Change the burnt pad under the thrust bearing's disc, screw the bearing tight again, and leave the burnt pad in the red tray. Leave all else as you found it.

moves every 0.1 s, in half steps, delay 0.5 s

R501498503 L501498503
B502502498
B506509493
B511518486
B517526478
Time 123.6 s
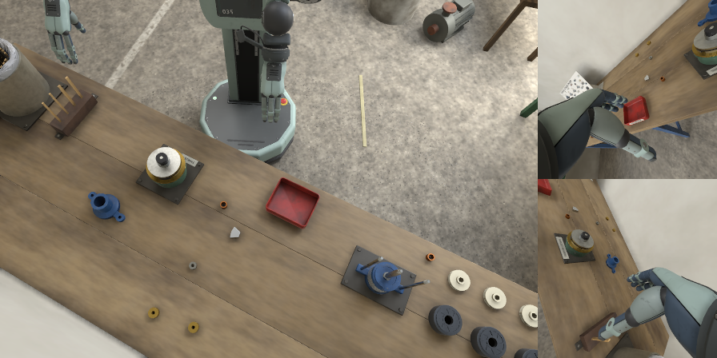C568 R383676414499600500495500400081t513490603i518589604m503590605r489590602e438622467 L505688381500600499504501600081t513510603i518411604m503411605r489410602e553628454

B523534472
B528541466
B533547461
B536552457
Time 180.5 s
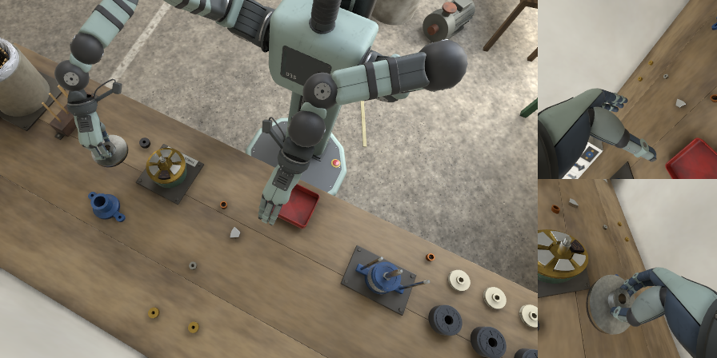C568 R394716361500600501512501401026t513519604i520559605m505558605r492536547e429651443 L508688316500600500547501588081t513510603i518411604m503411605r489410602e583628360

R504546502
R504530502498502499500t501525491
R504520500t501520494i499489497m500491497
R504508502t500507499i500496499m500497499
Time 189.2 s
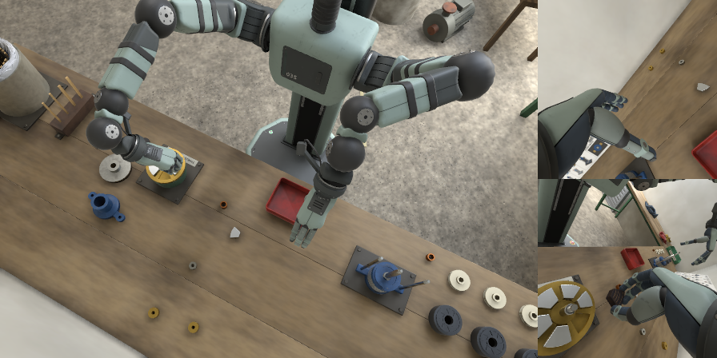C568 R446713344500600500599500489018t513521604i521559605m505544605r492536547e442651413 L530688300499600500548500588081t513510603i518411604m503411605r489410602e600632357

R609500483t500509498 L587500438e520520487
R609498483t500511497m500498499 L587498438e512520486
R607498482t500512497 L585498442499500497500e504518484
R607498482t500511497i499492498 L581498445
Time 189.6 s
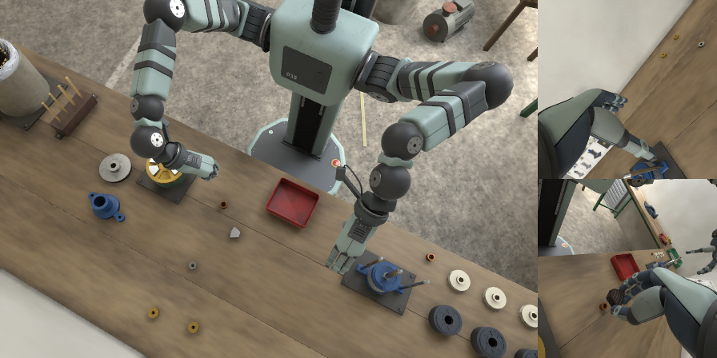C568 R466713340500600500600500490018t513521604i520559605m505544605r492536547e447647411 L546688288499600500548500588081t513510603i518411604m503411605r489410602e607636356

R607498482 L569498452
R606498484 L551498465
R606506484 L530496481
R604518485
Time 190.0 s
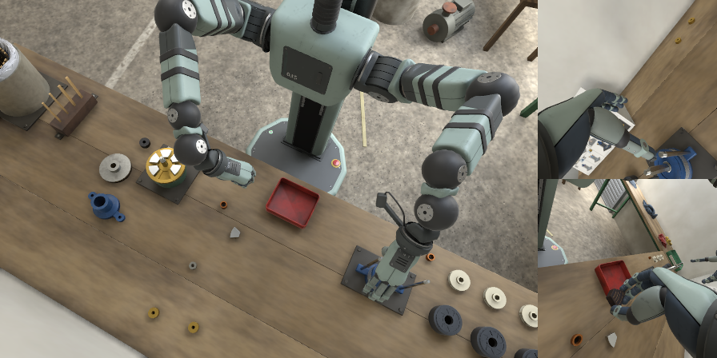C568 R489713335500600500600500490018t514521604i520559605m505544605r492536547e453646406 L564689275499600500548500588081t513510603i518411604m503411605r489410602e613641353

R587538488
R558558491
R533568496501502498500
R512558499
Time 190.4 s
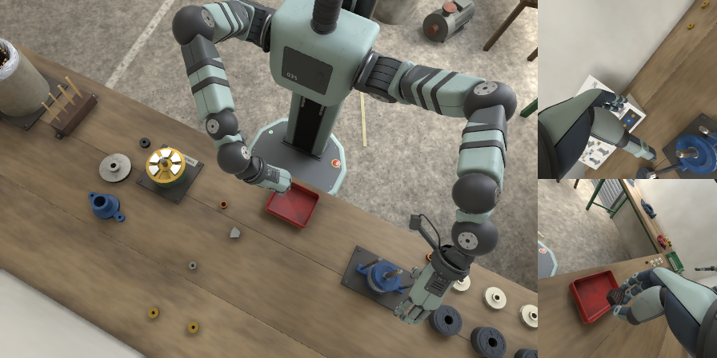C568 R512713331500600500600500490018t514521604i520559605m505544605r492536547e463646399 L578689265500600501548500588081t513510603i518411604m503411605r489410602e613644351

R501538503t499507499i499493499m500500499 L498498504
Rm500500499
R500502504m500499500
Rt500508498m500499500
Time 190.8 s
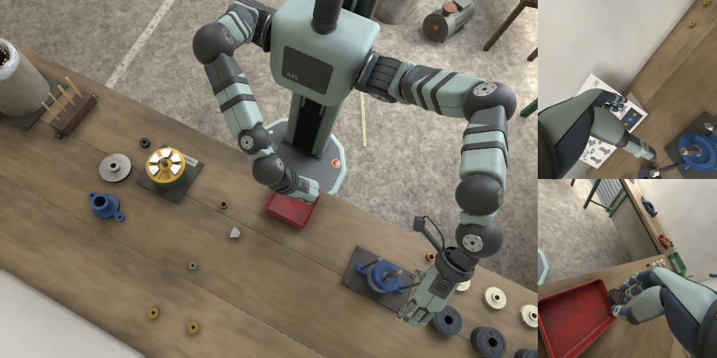C568 R529724328500600500599500490018t514521604i520559605m505544605r492536547e474653390 L578689264500600500548500588081t513510603i518411604m503411605r489410602e612644350

hold
hold
hold
R496498504 L496496507
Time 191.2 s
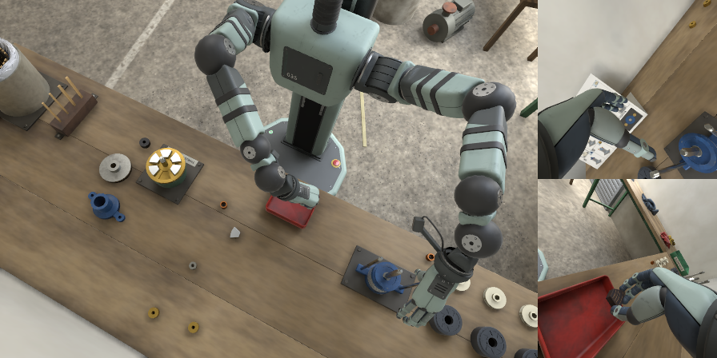C568 R529730328500600500599500489019t513521605i521559605m505544605r492536547e475655389 L578689264500600500548500588081t513510603i518411604m503411605r489410602e612644350

hold
hold
R498498504
hold
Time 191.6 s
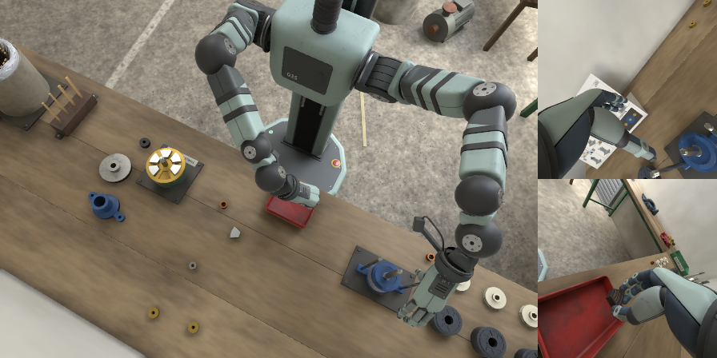C568 R529730327500600500599500490018t513521604i521559606m505544605r492536547e475655389 L578689264500600500548500588081t513510603i518411604m503411605r489410602e612644350

R498500504
R493510505
R484522510
R478536513
R473548513
R481550511
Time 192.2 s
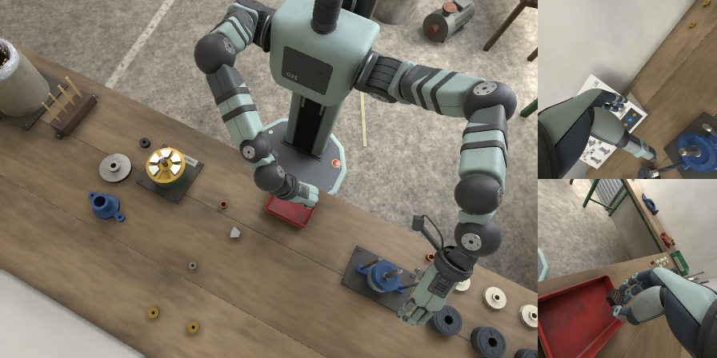C568 R528730328500600500599500489018t513521604i521559606m505544605r492536547e474655389 L578689265500600500548500588081t513510603i518411604m503411605r489410602e612644350

R490546506
R498536504
R499524502t501506499i498495499
R501512503t500502500i499498500m500499500
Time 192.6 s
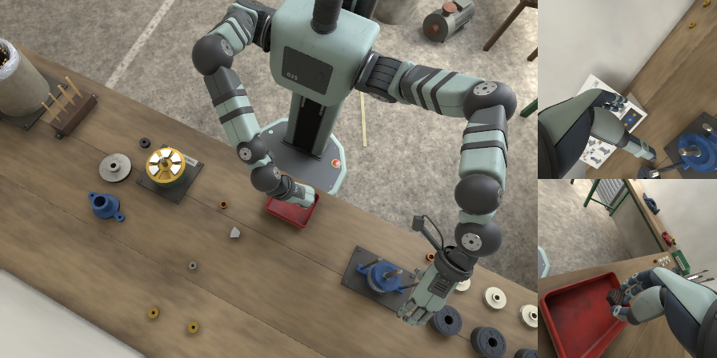C568 R526734329500600500599500490018t513521604i521559606m505544605r492536547e472656389 L578689265500600500548500588081t513510603i518411604m503411605r489410602e612644350

Rt499500500i501500500m500501500
Rt499500500i501501500
Rt500499500i500501500m500502500
Ri499501500m500502500
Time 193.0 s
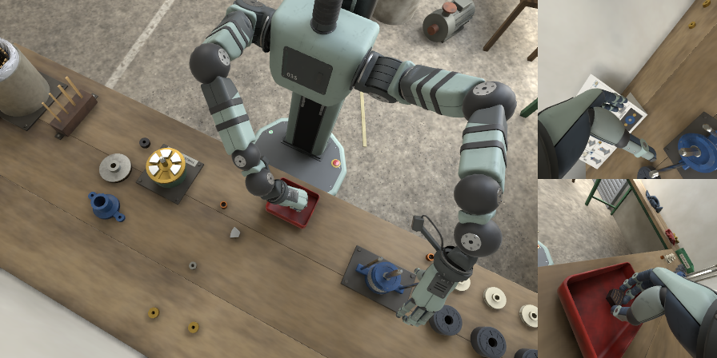C568 R523745330500600500599500490018t513521604i521559606m505544605r492536547e471661386 L578689265500600500548500588081t513510603i518411604m503411605r489410602e612644350

Rt500497500i500503500m500504501
Rt500494499i500506499m500510500r500499502
R498498504t499495500i500506500m500514500r500499504
Rt499498500i499503500m500513500r500499504
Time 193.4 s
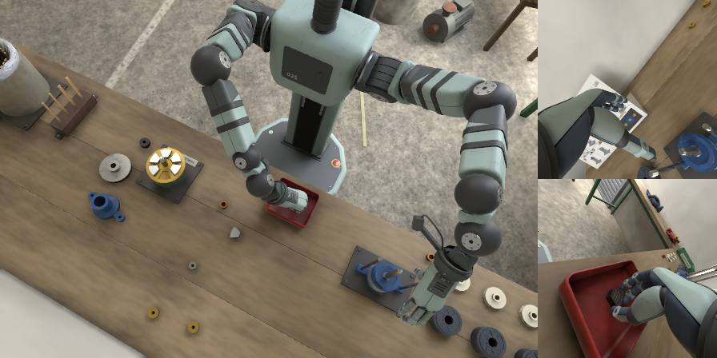C568 R523746330500600500599500490021t513519605i521560606m505545605r492536547e471662386 L578689265500600500548500588081t513510603i518411604m503411605r489410602e612644350

Rt500501500i499499500r500499505
Rt500502500i499497500r500499504
Rt500502500i500497500r500499504
Ri500497500
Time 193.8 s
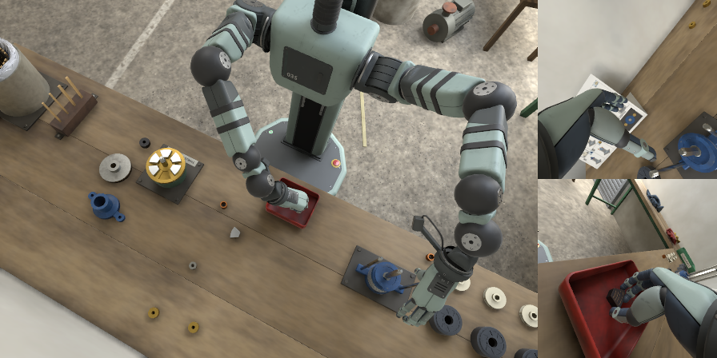C568 R523746330500600500599500490030t513515604i521565605m505552605r492535548e471662386 L578689265500600500548500588081t513510603i518411604m503411605r489410602e612644350

hold
hold
R499480502
R497460501499502502500
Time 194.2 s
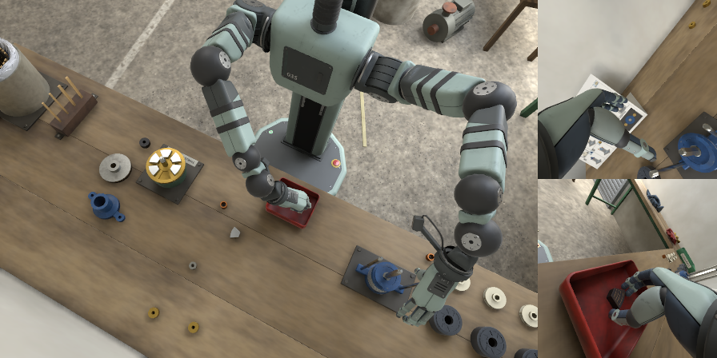C568 R523746330500600500599500490036t513515604i520565605m505562605r492534554e471662386 L578689265500600500548500588081t513510603i518411604m503411605r489410602e612644350

R488438496499516502500
R476428490498534499500t500499500i500501500m500501500
R460446482498554499500e463472529
R450476475500566500500e464486522
R447494471501574498500e475490519
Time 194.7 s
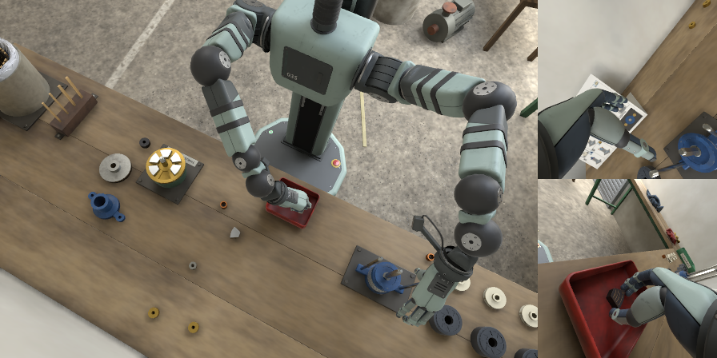C568 R523743330500600500599500489034t513516604i520563605m505562605r492534555e471659387 L578689265500600500548500588081t513510603i518411604m503411605r489410602e612644350

R446496469500576500500e486488515
R448496470500574500500
R448494470500574500500
R447496471500576500500
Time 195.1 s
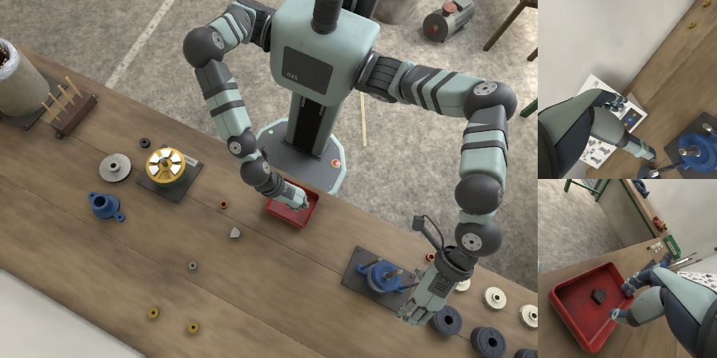C568 R519732327500600499594500467035t513516604i520563605m505563605r492534556e467653392 L578689265500600500548500588081t513510603i518411604m503411605r489410602e612644350

R447496471500576500500
R447496471500574500500
R447496471500574500500
R449496472500574500500
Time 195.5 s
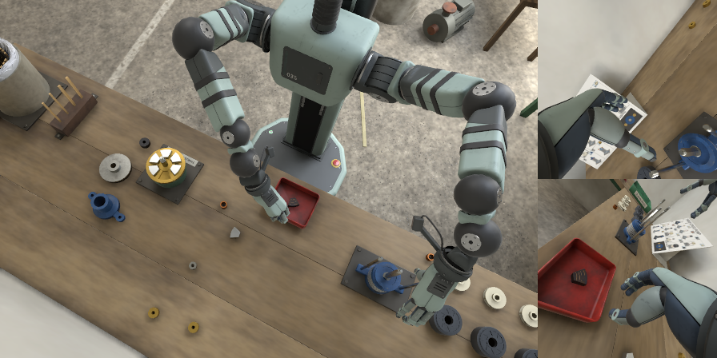C568 R506731320500600500559500419035t513515604i520563605m505563605r492534556e463650396 L578689265500600500548500588081t513510603i518411604m503411605r489410602e612644350

R453496474500570500500
R462498481500554500500
R473498487500538500500
R487498496500520500500
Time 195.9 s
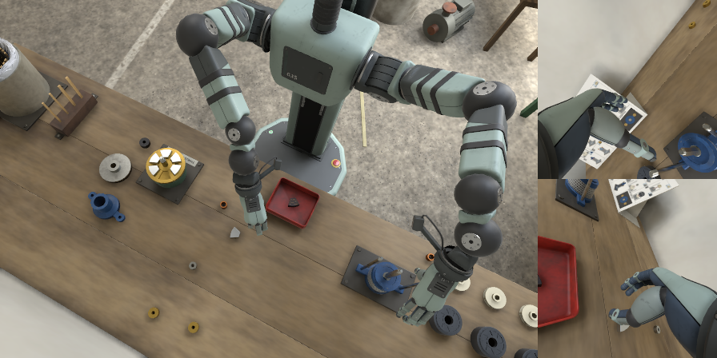C568 R496731314500600500515500401036t513515604i520563605m505563605r492534556e466649396 L578689265500600500548500588081t513510603i518411604m503411605r489410602e612644350

R495498502
hold
hold
R489500508499500502500
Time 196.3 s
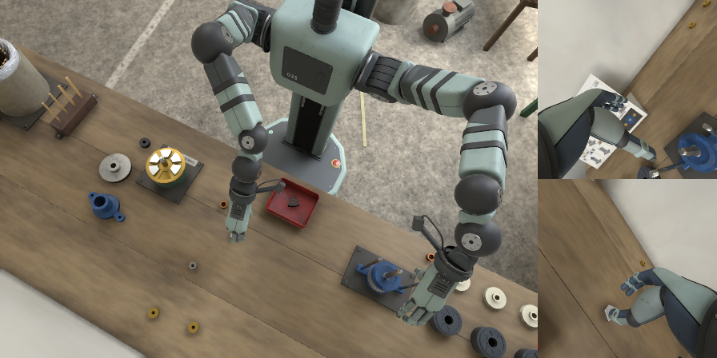C568 R486730308500600500464500407036t513515604i520563605m505563605r492534556e475651391 L578689265500600500548500588081t513510603i518411604m503411605r489410602e612644350

R478500513499502502500e480504504
R471500517500504500500
R474500516
R486500511500502500500
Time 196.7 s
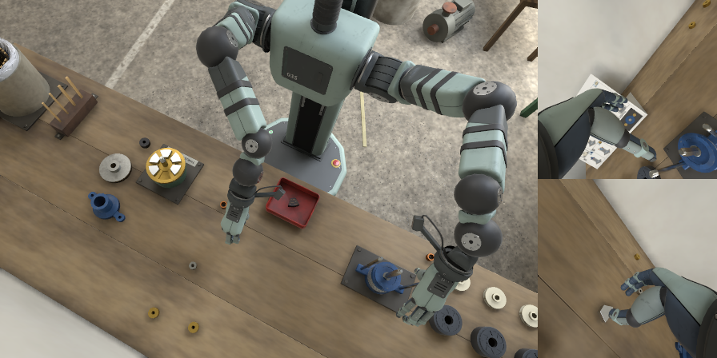C568 R485730307500600500459500409036t513515604i520563605m505563605r492534556e476652390 L578689265500600500548500588081t513510603i518411604m503411605r489410602e612644350

hold
hold
hold
R498516504
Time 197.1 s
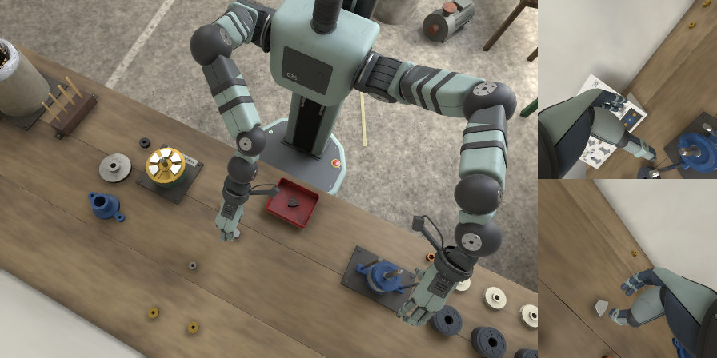C568 R480730309500600500457500410036t513515604i520563605m505563605r492534556e472651391 L578689265500600500548500588081t513510603i518411604m503411605r489410602e612644350

R498534504
R501554503498502499500
R501562503
R499558502
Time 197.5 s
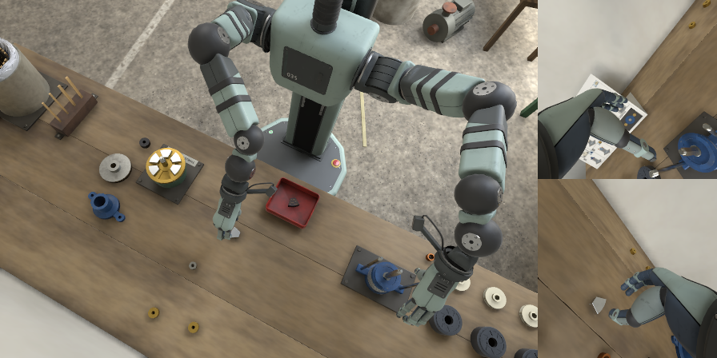C568 R479730310499600500457500410036t513515604i520563605m505563605r492534556e471651392 L578689265500600500548500588081t513510603i518411604m503411605r489410602e612644350

R499544502
R500528504
R500516504
R499508502
